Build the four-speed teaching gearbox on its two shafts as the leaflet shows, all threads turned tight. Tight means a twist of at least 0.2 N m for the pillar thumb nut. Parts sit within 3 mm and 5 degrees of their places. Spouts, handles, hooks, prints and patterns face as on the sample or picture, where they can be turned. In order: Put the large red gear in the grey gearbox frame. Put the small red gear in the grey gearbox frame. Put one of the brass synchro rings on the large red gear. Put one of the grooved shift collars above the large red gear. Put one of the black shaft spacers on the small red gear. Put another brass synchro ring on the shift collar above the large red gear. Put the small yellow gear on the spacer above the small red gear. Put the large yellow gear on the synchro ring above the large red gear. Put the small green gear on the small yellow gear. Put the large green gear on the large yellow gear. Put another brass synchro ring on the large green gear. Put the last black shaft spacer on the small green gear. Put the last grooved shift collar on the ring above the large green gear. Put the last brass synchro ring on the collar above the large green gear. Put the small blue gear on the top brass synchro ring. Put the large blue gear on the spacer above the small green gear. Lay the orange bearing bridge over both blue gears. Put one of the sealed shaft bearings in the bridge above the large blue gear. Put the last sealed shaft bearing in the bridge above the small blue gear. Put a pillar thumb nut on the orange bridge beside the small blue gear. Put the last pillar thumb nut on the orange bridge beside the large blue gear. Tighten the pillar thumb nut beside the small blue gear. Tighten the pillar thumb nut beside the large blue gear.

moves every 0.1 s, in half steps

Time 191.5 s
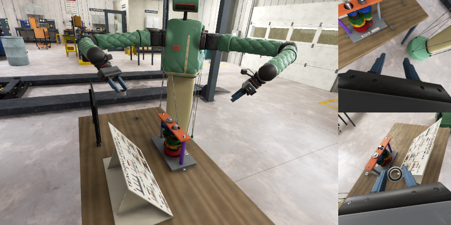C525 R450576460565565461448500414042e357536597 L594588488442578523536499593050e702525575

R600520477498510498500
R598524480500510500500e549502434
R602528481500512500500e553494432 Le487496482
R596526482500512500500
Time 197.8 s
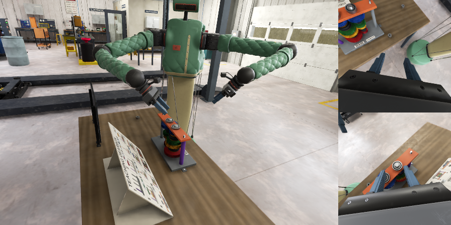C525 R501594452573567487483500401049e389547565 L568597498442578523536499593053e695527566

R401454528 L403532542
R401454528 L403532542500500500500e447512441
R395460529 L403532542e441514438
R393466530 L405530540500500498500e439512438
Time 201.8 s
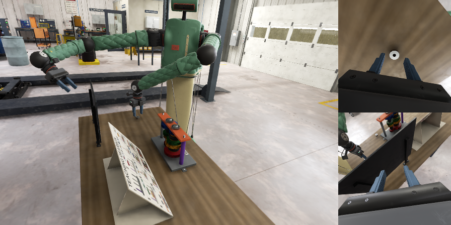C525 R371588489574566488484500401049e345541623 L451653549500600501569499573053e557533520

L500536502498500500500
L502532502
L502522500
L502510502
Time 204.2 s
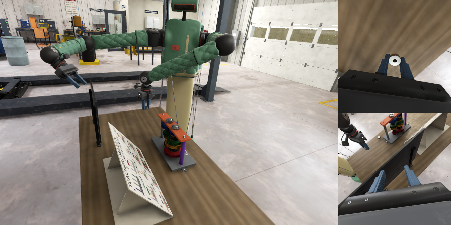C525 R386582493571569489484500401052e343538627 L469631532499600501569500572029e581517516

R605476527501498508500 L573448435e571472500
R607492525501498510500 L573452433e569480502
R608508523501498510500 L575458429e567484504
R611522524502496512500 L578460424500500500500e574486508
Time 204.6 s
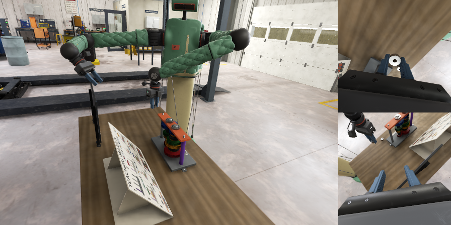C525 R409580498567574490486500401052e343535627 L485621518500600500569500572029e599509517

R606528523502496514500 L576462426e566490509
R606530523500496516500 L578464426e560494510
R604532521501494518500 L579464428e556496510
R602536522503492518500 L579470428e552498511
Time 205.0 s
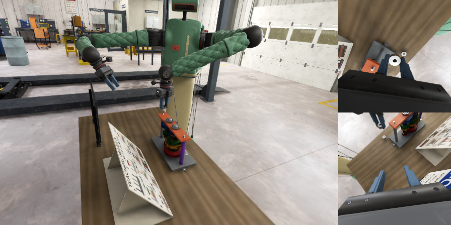C525 R431587502558581493489499401052e345536621 L500614501499600501570500572029e615505519

R602540522503492520500 L580470424
R600542522501492520500 L578476424
R600544520501490520500 L578480426
R602546518501490520500 L580484426
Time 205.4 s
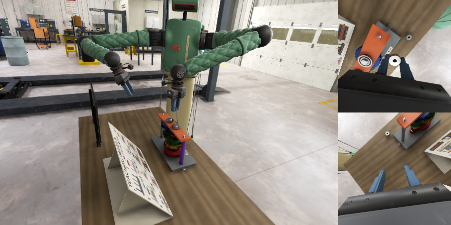C525 R452597506546589498495500400052e351538608 L517609485499600501569500572029e628504523

R599548516501492518500 L584488423498500498500e534512509
R599548514500494516500 L584492425e527510508
R598550510500496512500 L582492427e523512507
R598552508500498512500 L582492427
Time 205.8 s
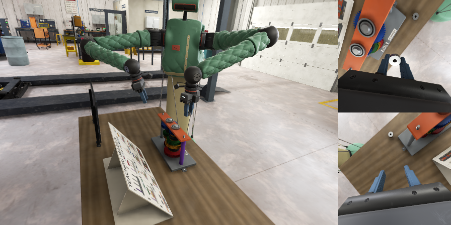C525 R473608508535594500500500400052e361541592 L534608468500600500570500572029e638505526

R596556506500498512500e569524419 L584492427
R596558504498498514500e575522418 L587492429
R591560503498500516500e585526417 L587492429
R589564503499500520500e593526416 L587492429
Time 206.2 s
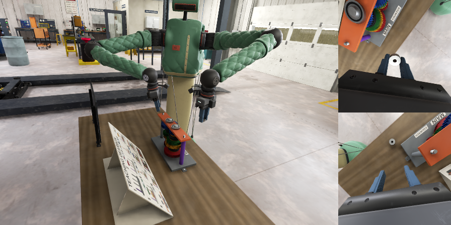C525 R491619508527596500501500400052e375545576 L549607454500600500570500572029e645507528

R585564502499498522500 L585492431
R583564500499498522500 L583490431498498500500
R575566501499498522500 L581492434
R565566503497498521500 L578492436
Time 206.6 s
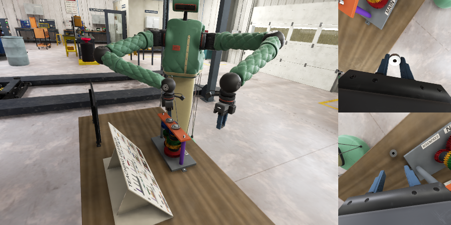C525 R511636507508600501502501400052e395550560 L570606436499600500569500573029e649510530

R547562501498500516500 L563492446500500498500e476522487
R531554502499500510500 L549492459e471520484
R514538502499500504500 L531492473e474516488
R505526503 L520492485e476518487
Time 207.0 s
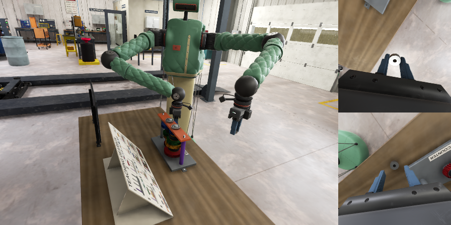C525 R519648507500600500503500400052e407555554 L581606426500600500569500573029e648512529

R500510502 L507494495
R498500500
hold
hold
hold
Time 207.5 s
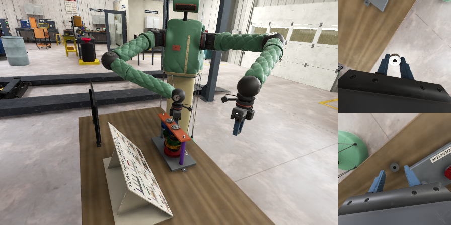C525 R519650507500600500503500400052e408556554 L583606425500600500569500573029e648512529

hold
R495498505 L494494503
R493498505 L493494505
hold
hold
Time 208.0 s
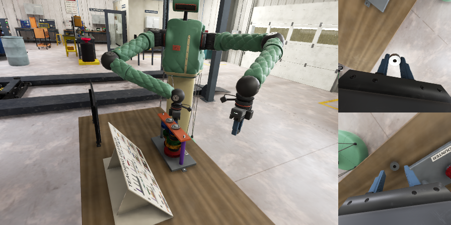C525 R518650507500600500503500400052e407556555 L582606425500600500569500573029e648512529

L500496502
hold
R500500502
R500510502
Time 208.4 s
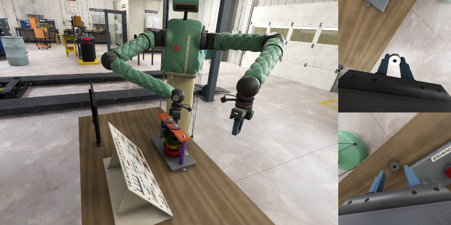C525 R518650507500600500503500400052e407556555 L582606425500600500569500573029e648512529

R500522502
R500534502
R500536502
R499528504
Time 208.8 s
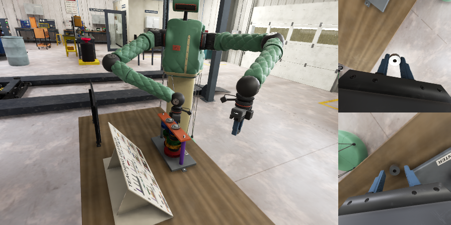C525 R519657507500600500503500400052e409560555 L582606425500600500569500573029e648512529

R498516502
R498506502
hold
R498496502500500500465
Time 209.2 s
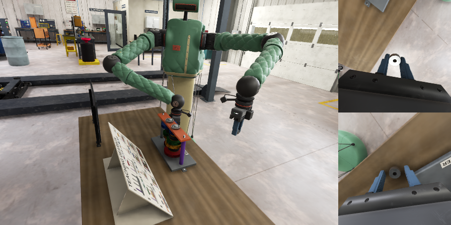C525 R518660507500600500503500400052e409561555 L582606425500600500569500573029e648512529

hold
R498498502
hold
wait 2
R498488502 L490496503500496500500
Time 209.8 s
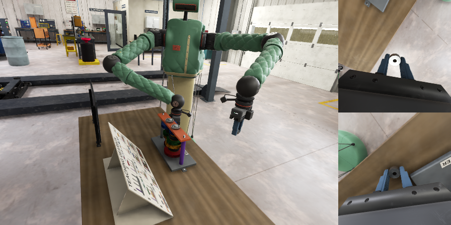C525 R518659507500600500503500400029e409561555 L582606425500600500569500573029e648512529

R498474502 L480494503500492500500
R498450500500496500500 L462494503500484500500
R496430499500492500500 L448492505500474500500
R491414493500482500500 L434492505498468500500
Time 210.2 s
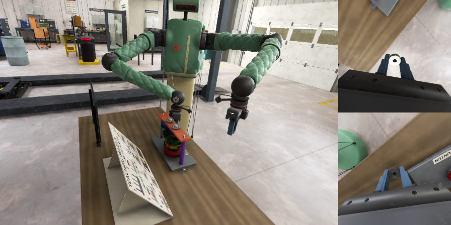C525 R518651507500600500505500400029e407556555 L575606425500600500560500580029e644512527

R486408486500472500500e491446491 L424492505498464500500
R483408482500466500500e489444494 L422492505500462500500
R481410482500466500500e491448495 L420492505500462500500
R481410481500464500500 L420492505500462500500
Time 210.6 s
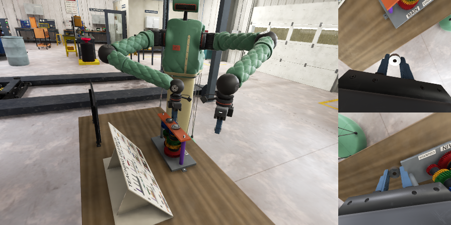C525 R515632503500600500528500404029e403544554 L559605426500600500536500593029e634511524

R481410482500464500500 L422494505500462500500
R481408482500464500500 L422494505500464500500
R481410482500464500500 L422492505498464500500e420514477
R481416481500466500500 L422492505498462500500e416512478
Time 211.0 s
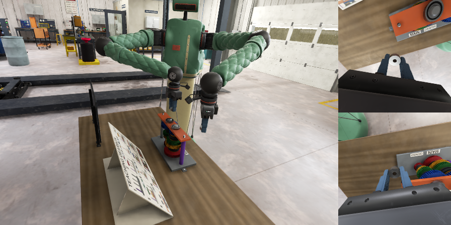C525 R511614499500600500552500415029e400533555 L543605427500600500509500600029e622510520

R479426481500468500500 L422492505498462500500e416516480
R472448472500468500500 L432494504500468500500e423518485
R464470461500466500500 L440500505500472500500
R459492453500468500500 L456516504500478500500
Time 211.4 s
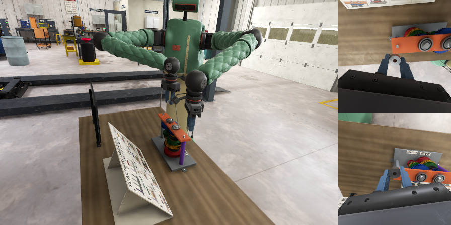C525 R505602493500600500572500430029e397526556 L528604427500600500484500599029e610509518

R459512455500472502500 L472532504500486500500
R467530466500480502500 L488532502
R481538479500488500500 L496522503498498500500
R491532493
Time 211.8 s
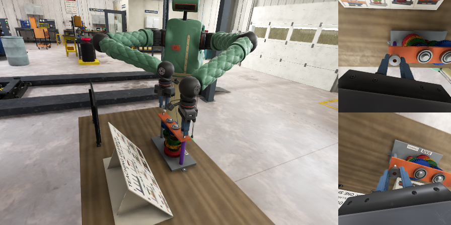C525 R498608485500600501582500442029e396529557 L524611427500600500478500598029e606513517

R498520500498498500500 L503498504
L501494504500500500500
L501496504
hold
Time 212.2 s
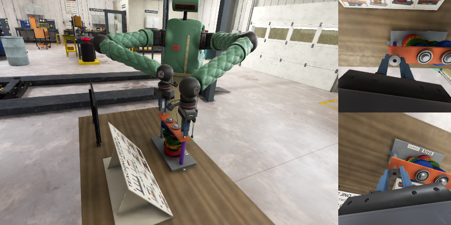C525 R498611485500600500582500443029e396531557 L524611428500600499478501597029e606513517

R500498502
hold
hold
R503496504 L502494502
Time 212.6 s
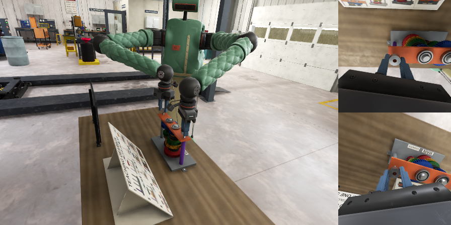C525 R498611485500600500582500443029e396531557 L524611428500600500478500597029e606513517

R505496503 L504494501
hold
L503496504
hold
hold
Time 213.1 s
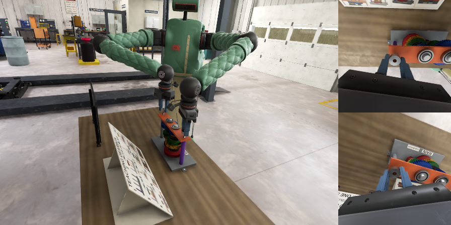C525 R498611485500600500582500443029e397531557 L524611428500600499478500597029e607513517

R500502502 L500500502
R500508500 L501506504502500500500
R500508500 L501508504
R498506502 L501506504
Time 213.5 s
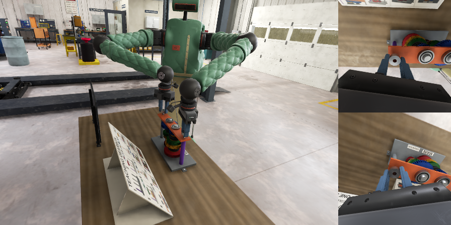C525 R498613484500600500582500443029e397532557 L524613428500600501478500597029e606514517

R501504504 L503504504
R501504504 L503502504
R500504502 L500502502
R500504502 L500502502
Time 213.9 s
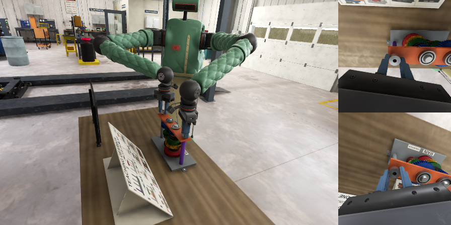C525 R498614484500600500582500443029e397532557 L524614428500600500478500597029e606515517

L500504502
L500504502
hold
hold
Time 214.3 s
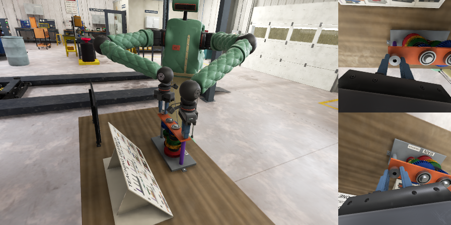C525 R498614484500600500582500443029e397532557 L525614428500600500478500597029e606515517

R502506502502524500500 L500504502500524500500
R500506502502552500500e511514494 L500504502500550500500
R500506502500578500500 L500504502500576500500
R500506502500596500500 L500504502500594500500
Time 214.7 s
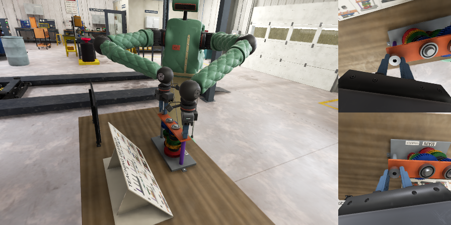C525 R498614484500600500565500424029e397533557 L525614428500600500502500600029e606517517

R500506502500604500500 L500504502500602500500
R500506502500606500500e511518494 L500504502500604500500e479534495
R500506502500606500500 L498504502500604500500
R500506502500608500500 L498504502500606500500
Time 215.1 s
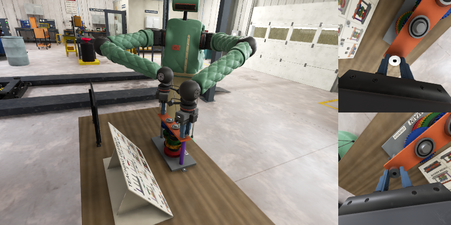C525 R498614484500600500487500401029e397534557 L524614427500600500574500567029e607519517

R500506502500610500500 L498504502502608500500
R500506502500608500500e511516494 L498504502502606500500e477530495
R500506502500606500500 L498504502502604500500
R500506502500608500500 L498504502500602500512
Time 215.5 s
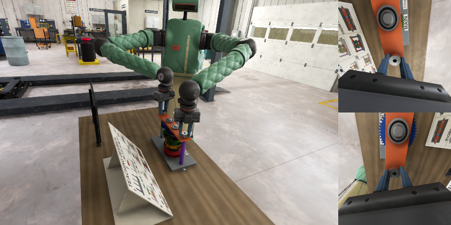C525 R498614484500600500421500439029e397536557 L524614427500600500600500496029e607522517

R500506502500608500500 L499504504500586500500
R501506504500606500500 L499504504502560500500
R501506504500608500500 L499496504500512500500
R501506504500608502500e513518494 L501494504500464500500e473508496
